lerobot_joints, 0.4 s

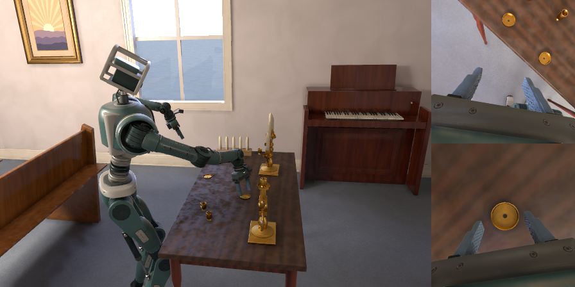R joints 61 3 -74 37 -134 77 98, 599 -129 41, 12 -23 -97, -87 -50 1, 73. L joints 77 96 -87 130 -111 61 39, 378 387 237, 41 -1 -91, -1 -100 1, 73. Torso joints 436. Base. Camera -88 -1654 930, 31 89 -34, 94 -34 -3
{"right_j1.pos": 61.2, "right_j2.pos": 3.2, "right_j3.pos": -74.2, "right_j4.pos": 37.5, "right_j5.pos": -134.0, "right_j6.pos": 77.5, "right_j7.pos": 97.5, "right_grip.pos": 67, "left_j1.pos": 76.8, "left_j2.pos": 96.3, "left_j3.pos": -87.3, "left_j4.pos": 130.0, "left_j5.pos": -110.6, "left_j6.pos": 61.1, "left_j7.pos": 38.9, "left_grip.pos": 67, "t1.pos": 435.9, "forward.pos": 0.0, "left.pos": 0.0, "turn_left.pos": 0.0}

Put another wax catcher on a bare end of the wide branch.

{"right_j1.pos": 60.8, "right_j2.pos": 3.4, "right_j3.pos": -74.3, "right_j4.pos": 37.2, "right_j5.pos": -134.0, "right_j6.pos": 76.6, "right_j7.pos": 96.9, "right_grip.pos": 67, "left_j1.pos": 76.8, "left_j2.pos": 96.3, "left_j3.pos": -87.3, "left_j4.pos": 130.0, "left_j5.pos": -110.6, "left_j6.pos": 61.1, "left_j7.pos": 38.9, "left_grip.pos": 67, "t1.pos": 435.8, "forward.pos": -0.1, "left.pos": 0.0, "turn_left.pos": 0.0}
